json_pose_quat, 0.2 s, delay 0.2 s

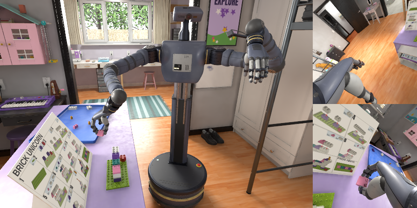R 605 -361 142, -1 0 -100, -3 -100 0, 26, tips 16 28 124, 24 69 125, 7 68 125, -10 43 55, -22 42 51. L 526 309 442, 0 0 -100, -100 0 0, 96, tips 15 12 123, 21 -106 124, 4 -106 125, -13 -107 122, -28 -104 102. Base. Camera 1354 74 614, -91 -18 -36, -20 98 0
{"right": {"position": [0.605, -0.361, 0.142], "rotation": [0.002, 1.000, -0.015, -0.004], "gripper": 0.026, "thumb": [0.016, 0.028, 0.124], "index": [0.024, 0.069, 0.125], "middle": [0.007, 0.068, 0.125], "ring": [-0.010, 0.043, 0.055], "little": [-0.022, 0.042, 0.051]}, "left": {"position": [0.526, 0.309, 0.442], "rotation": [0.000, 0.707, -0.707, 0.000], "gripper": 0.096, "thumb": [0.015, 0.012, 0.123], "index": [0.021, -0.106, 0.124], "middle": [0.004, -0.106, 0.125], "ring": [-0.013, -0.107, 0.122], "little": [-0.028, -0.104, 0.102]}, "base": [0.000, 0.000, 0.000]}

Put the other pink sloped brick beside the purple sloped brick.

{"right": {"position": [0.661, -0.294, 0.162], "rotation": [0.000, 0.991, 0.132, -0.001], "gripper": 0.011, "thumb": [0.018, 0.052, 0.116], "index": [0.022, 0.057, 0.122], "middle": [0.006, 0.056, 0.120], "ring": [-0.011, 0.043, 0.055], "little": [-0.021, 0.042, 0.051]}}
